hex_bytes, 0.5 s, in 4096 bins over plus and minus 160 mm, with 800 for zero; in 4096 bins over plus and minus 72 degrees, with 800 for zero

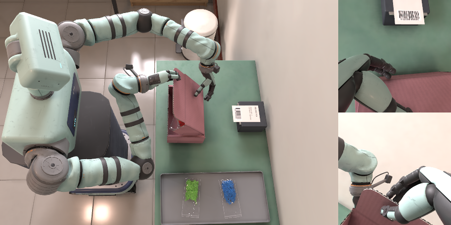R 27 879 497, 63 71 33, 75 -66 -2, 13, tips 13 25 104, 18 52 105, 3 50 105. L 148 1023 489, -45 51 -73, -63 -76 -15, 76, tips 13 5 104, 18 -83 105, 3 -83 106. Camera 1152, 1 93 38, 100 -1 0

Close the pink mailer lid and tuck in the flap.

8047DE8077618047C5FFF80284A8018007A48038007E28037FF8068008008008000ED800800800800800800800800800
